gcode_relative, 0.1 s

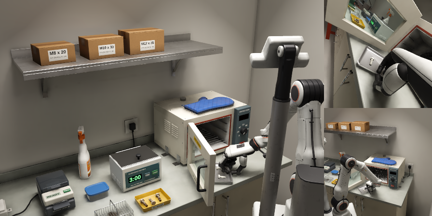R 402 302 2, -1 19 -98, -6 98 19, 0, tips 25 56 155, 26 79 157, 9 62 105, -14 57 94, -30 56 85. Camera -1057 289 906, 91 23 -35, 24 -97 -1

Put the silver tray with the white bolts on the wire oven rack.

G91 G1 X0.0 Y0.7 Z1.2 A1.6 B0.2 C0.0 S0.2
M100 (thumb) 0.5 4.5 -3.4
M100 (index) 1.1 -6.4 -3.4
M100 (middle) 0.2 0.0 -2.6
M100 (ring) 0.1 -0.2 -2.9
M100 (little) 0.3 0.2 -2.7
